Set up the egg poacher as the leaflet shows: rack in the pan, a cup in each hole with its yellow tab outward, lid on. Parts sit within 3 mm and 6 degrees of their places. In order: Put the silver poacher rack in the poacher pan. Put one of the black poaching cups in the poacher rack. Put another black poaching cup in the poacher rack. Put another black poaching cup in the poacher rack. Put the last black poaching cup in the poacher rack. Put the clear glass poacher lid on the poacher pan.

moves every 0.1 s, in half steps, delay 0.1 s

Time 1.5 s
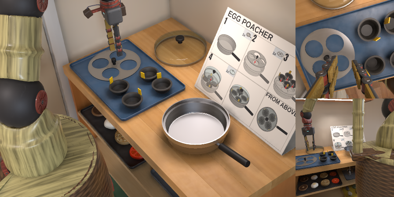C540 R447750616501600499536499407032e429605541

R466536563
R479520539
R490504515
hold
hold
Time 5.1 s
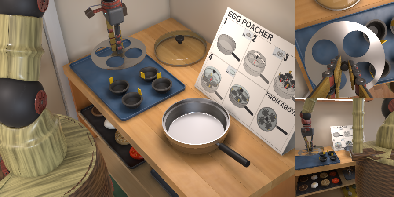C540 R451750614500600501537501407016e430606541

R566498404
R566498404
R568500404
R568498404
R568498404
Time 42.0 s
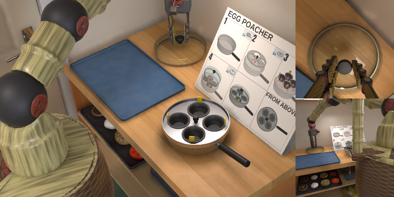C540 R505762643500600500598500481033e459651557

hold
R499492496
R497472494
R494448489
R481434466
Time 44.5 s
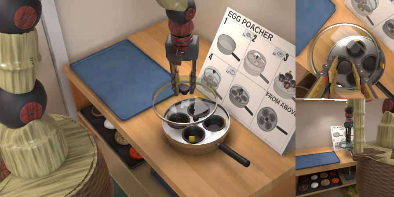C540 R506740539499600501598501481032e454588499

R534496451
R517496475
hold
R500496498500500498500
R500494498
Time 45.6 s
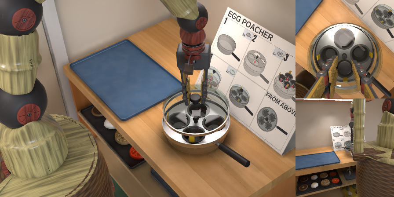C540 R512740530500600500598500481032e457588494

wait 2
R498514498
R498530498
R498536498498500502500
R500526498
R498520498500500500500
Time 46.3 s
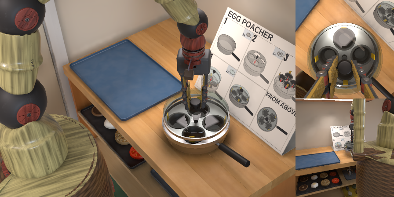C540 R512746530499600500598501481032e460591496

R495520497502500498518
R497512496
hold
hold
hold
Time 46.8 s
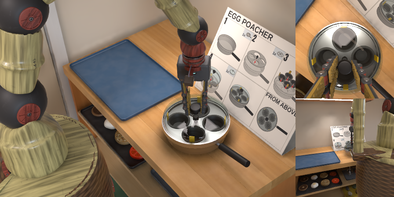C540 R512750530500600500598500481033e463594498

hold
hold
hold
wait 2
R498474498500500500540
R495448497500500500540
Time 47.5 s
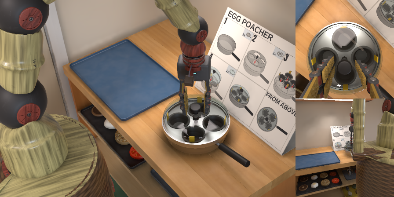C540 R512750530500600500598500481050e463594498

R486418490500500500540
R469406478500500500540
R451404466500500500540
R437418456500500500540
R440438458500500502540
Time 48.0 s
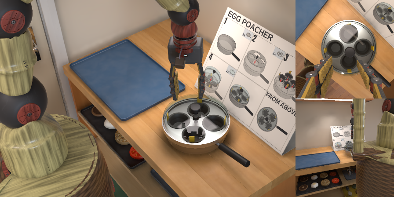C540 R505730526501600500598499481063e449582489

R453456468500500502540
R475478483498500502540
R493492493498500502540
R500498498498500502539
hold
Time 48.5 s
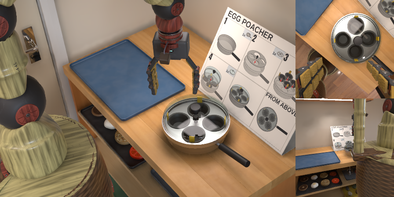C540 R497723521500600500598500481106e438576482

hold
hold
Re513490508
Re515492510
hold
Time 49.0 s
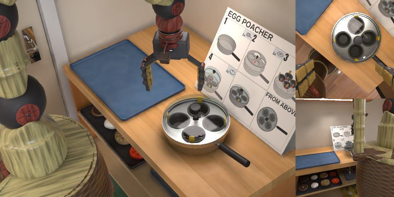C540 R497723521500600500598500481132e439575482

hold
hold
hold
R497496496
R497496496
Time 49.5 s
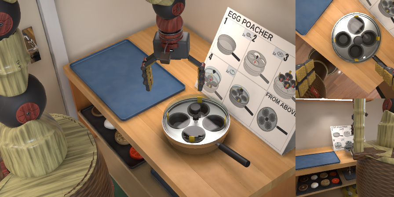C540 R497723521500600500598500481132e440574483

hold
hold
hold
hold
hold
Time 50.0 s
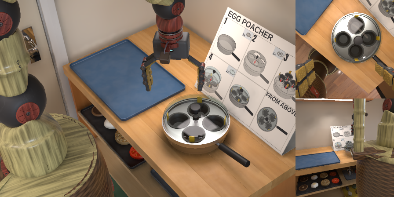C540 R497723521500600500598500481132e439574482

hold
hold
hold
hold
hold
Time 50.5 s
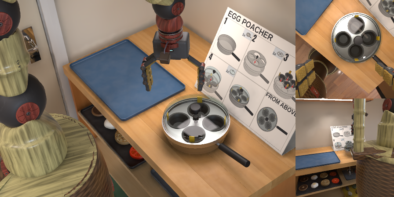C540 R497723521500600500598500481132e439574482

done
